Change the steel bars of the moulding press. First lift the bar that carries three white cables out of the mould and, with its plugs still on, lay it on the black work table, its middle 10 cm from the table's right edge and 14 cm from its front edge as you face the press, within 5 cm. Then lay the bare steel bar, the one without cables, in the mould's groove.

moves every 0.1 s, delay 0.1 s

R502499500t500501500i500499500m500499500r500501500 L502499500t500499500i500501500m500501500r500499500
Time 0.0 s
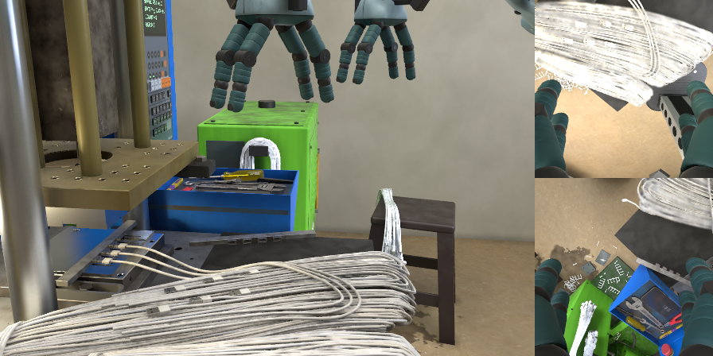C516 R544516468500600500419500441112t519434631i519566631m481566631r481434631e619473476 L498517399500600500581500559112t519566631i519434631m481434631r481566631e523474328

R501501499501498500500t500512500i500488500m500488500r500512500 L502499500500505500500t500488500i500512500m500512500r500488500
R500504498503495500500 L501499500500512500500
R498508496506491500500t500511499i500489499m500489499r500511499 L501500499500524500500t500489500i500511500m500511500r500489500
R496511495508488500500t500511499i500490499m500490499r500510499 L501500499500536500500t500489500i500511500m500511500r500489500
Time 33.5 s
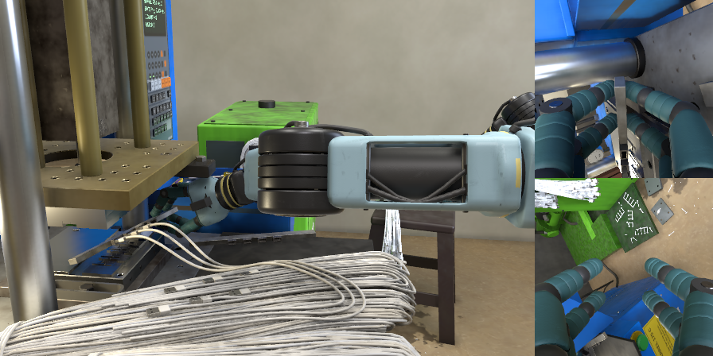C516 R590577506452574546554567449038t519473632i519527631m481527631r481473631e688517500 L450580470415540534534591478002t519506628i519487631m481489631r481507631e505535379

hold
L501498499499500501500
Lt500481489m500536474r500464472
hold
L507498498499501501500
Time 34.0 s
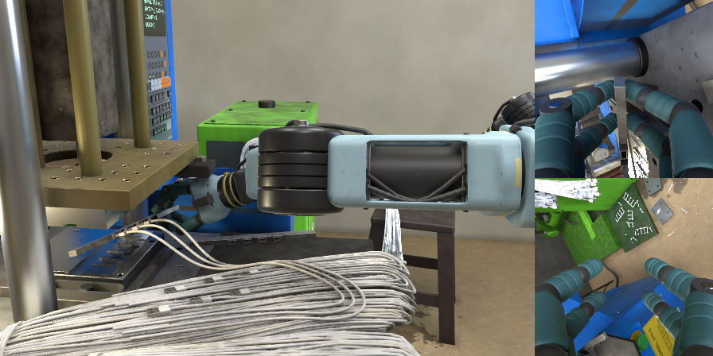C516 R590577506452574546554567449038t519473632i519527631m481527631r481473631e688517500 L451579470414539533532592476002t519506628i519487631m481489631r481507631e505535379

L518498496499502502500
L532497493499503502500
L547494490498504500500
Re500500500 L556491487497506498500e498493482
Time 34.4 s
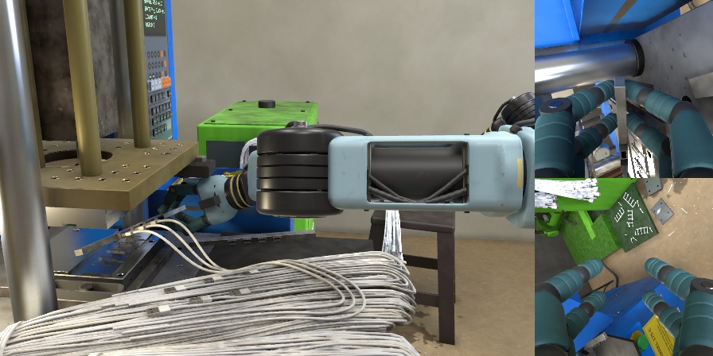C516 R590577506452574546554567449038t519473632i519527631m481527631r481473631e688517500 L455579469414538535531592476002t519506628i519487631m481489631r481507631e505535376

L561487485496507496500e499490482
L561486483495508494500t500482490i500538473e499491480
L561486480494508493500e500491481
L560487479493508492500e500491482
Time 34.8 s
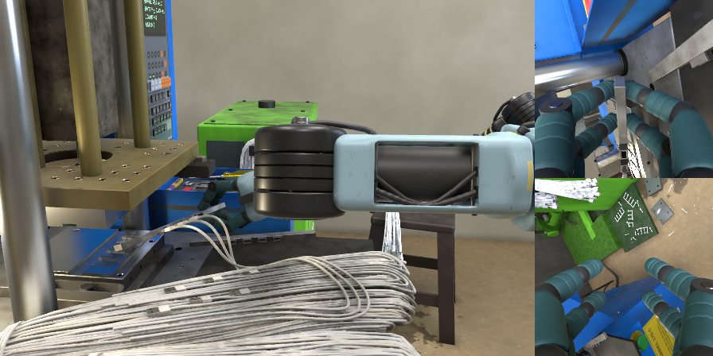C516 R590577506451574546554567449038t519473632i519527631m481527631r481473631e688517500 L475575465419543541532590471002t519506629i519487631m481489631r481507631e504533369

L560488478492508492500e501491488
L561489480492508492500e501492494
L562492484492508492500e500492501
L563496489492507492500e500494514
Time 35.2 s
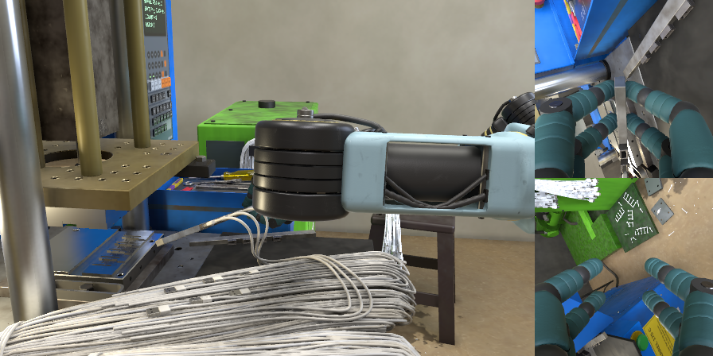C516 R590577506451574546554567449038t519473632i519527631m481527631r481473631e688517500 L496572457428553545537584461002t519506629i519487631m481489631r481507631e505530363

L563500495492507493500e500492525
L559507502492507493500t500482491i500538472r500463471
L549515509494506495500
L539525515497505496500
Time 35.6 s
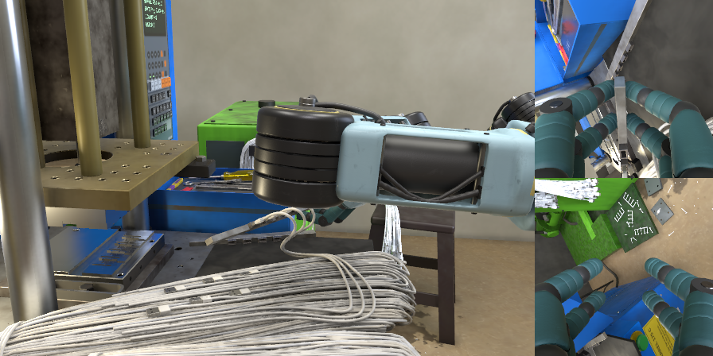C516 R590577506452574546554567449038t519473632i519527631m481527631r481473631e688517500 L517572455437563546541577451002t519506629i519487631m481489631r481507631e505528369

L529533521499504497500
L521536521501503497500
L513532518502502497500e503514521
L508525512503502497500e503511510
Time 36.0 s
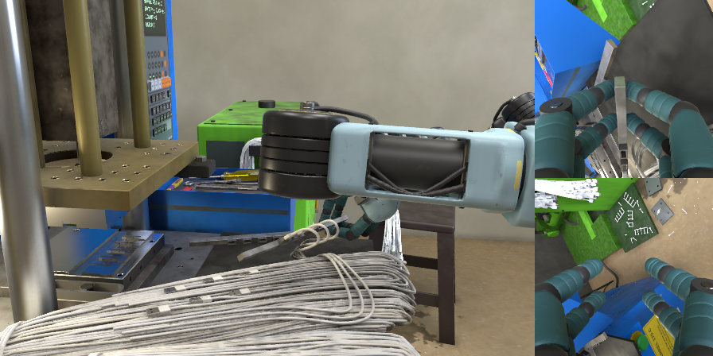C516 R590577506452574546554567449038t519473632i519527631m481527631r481473631e688517500 L528582461443567548542574447002t519506629i519487631m481489631r481507631e506532382

L504517506e501506505
L502511503502501499500
hold
hold
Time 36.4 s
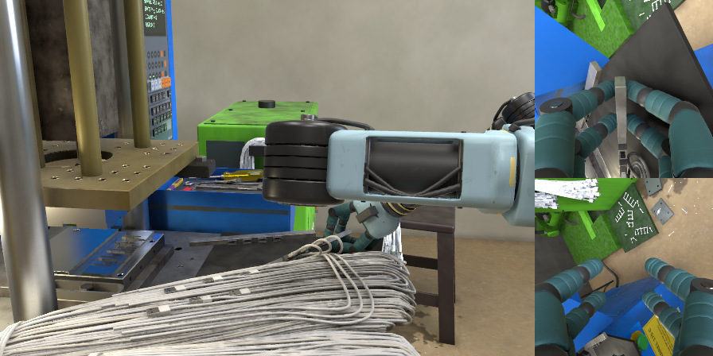C516 R590577506451574546554567449038t519473632i519527631m481527631r481473631e688517500 L530590465446567551543574449002t519506629i519488631m481489631r481507630e507535385

hold
hold
L499499499500500499500
L499500500
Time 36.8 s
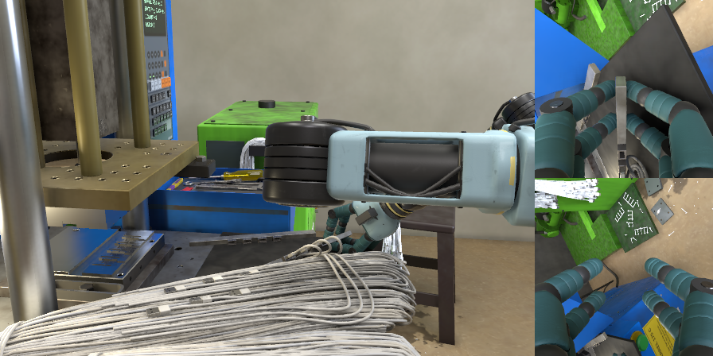C516 R590577506451574546554567449038t519473632i519527631m481527631r481473631e688517500 L530590465446567551543574449002t519506629i519488631m481488631r481507630e507535385

L498500502501499499500
L497500504502499499500
L497499504502500499500t500483491i500538472r500463470
L498499503502500499500
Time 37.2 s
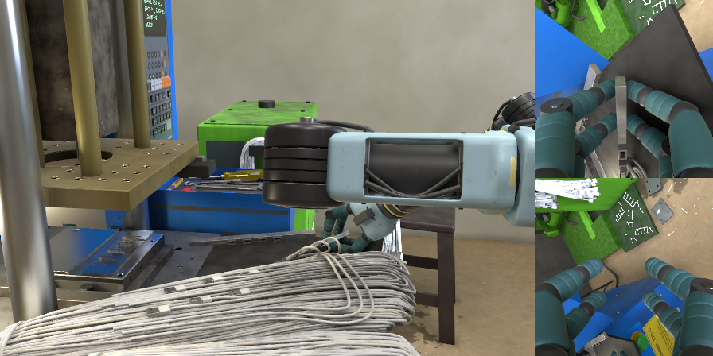C516 R590577506451574546554567449038t519473632i519527631m481527631r481473631e688517500 L529591466447567552545574450002t519506629i519488631m481489631r481507630e507535384

L499499501501500499500
hold
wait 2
Lt500491496i500522489m500521489r500479488
L501499499t501500500i500500499m500499500r500499500
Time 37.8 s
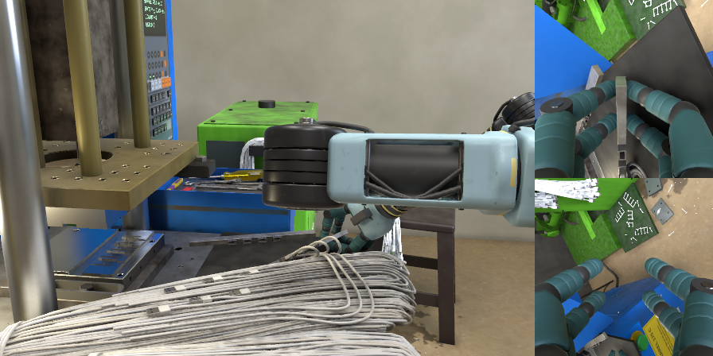C516 R590577506451574546554567449038t519473632i519527631m481527631r481473631e688517500 L528591467447567552546574451002t519507629i519488631m481488631r481507630e507536384

L501498499500500499500t500502500i500498500m500498500r500502500
L502497498t500504500i500496500m500496500r500504500
L502496498t500511500i500490500m500491500r500513500
L502496498500501499500t500514500i500491500m500491500r500514499
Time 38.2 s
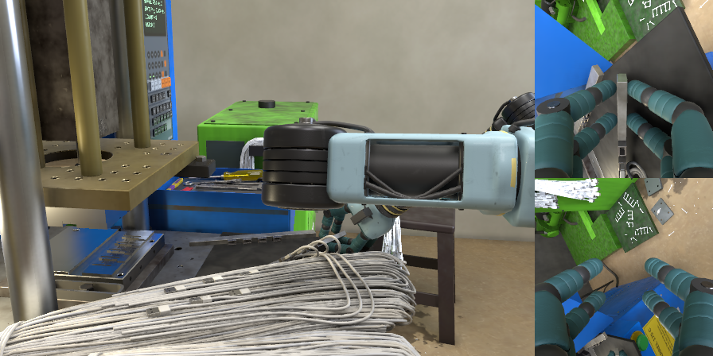C516 R590577506451574546554567449038t519473632i519527631m481527631r481473631e688517500 L529590467448567552547574451010t519511630i519484631m481485631r481511631e506535383

L501497498t500510501i500495500m500494500r500511500
L501498498499500498500t499507501m500498500r500508500
L501498497t499506502r500507501
L501498497r500507501
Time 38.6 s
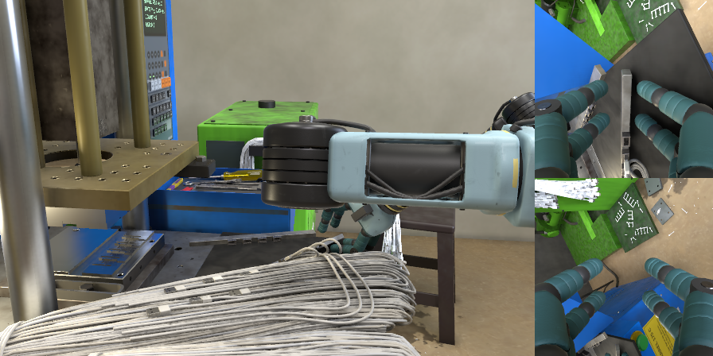C516 R590577506451574546554567449038t519473632i519527631m481527631r481473631e688517500 L529589466449568552547573451026t519520630i519478631m481478631r481520630e506535383

L501498498t500505501
L501498498500500499500t500505501r500505501
hold
Lt500501501i500502500m500502500r500502501
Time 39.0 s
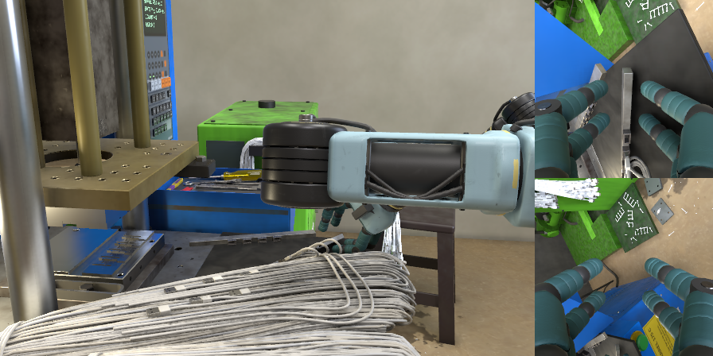C516 R590577506451574546554567449038t519473632i519527631m481527631r481473631e688517500 L529588466450569552548572451030t518524631i519478631m481478631r481524631e506534382

Lt500495499i500508498m500508498r500493499
Lt500490497i500514495m500514495r500486496
Lt500489496i500514495m500513495r500485495
L501499499t500503501i500494502m500494502r500503501
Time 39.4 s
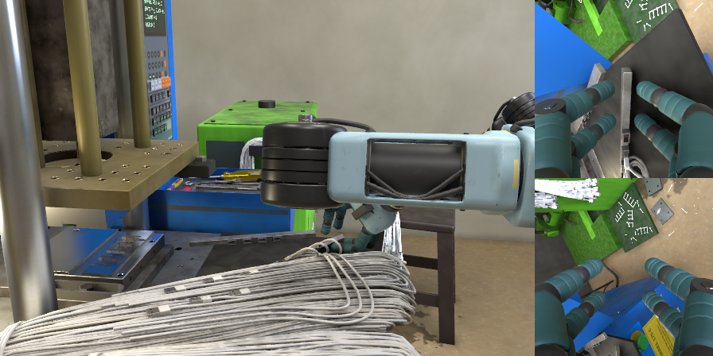C516 R590577506451574546554567449038t519473632i519527631m481527631r481473631e688517500 L529588466450569552548572450014t518517629i519487628m481487628r481516629e506534382

L503497497499500499500
L504494495497501498500
L501489497493504495500
L496485501490507493500
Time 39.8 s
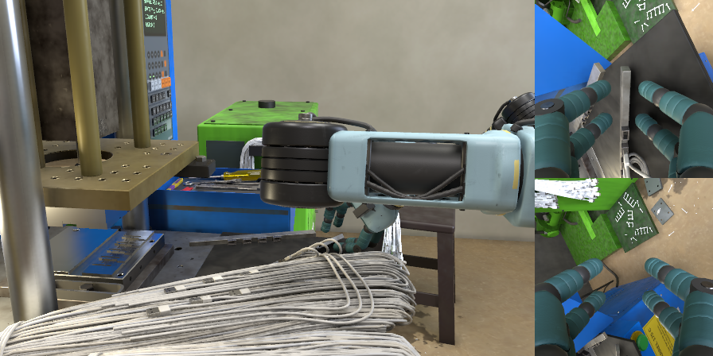C516 R590577506451574546554567449038t519473632i519527631m481527631r481473631e688517500 L530587465451571551549570449026t518522631i519480631m481480631r481520631e506534382

L491482507488509491500
L488481510487511490500m500499500
L488482512487512489500
L488484513487512489500e502488504
